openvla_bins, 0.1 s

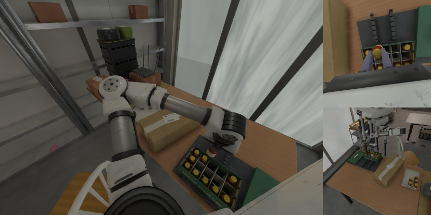R 242 174 484, 21 54 82, 77 42 -47, 24. Base. Head -21 41. Camera 668, 0 -75 -66

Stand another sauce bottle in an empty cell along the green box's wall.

131 136 127 127 131 130 46 128 128 128 128 128
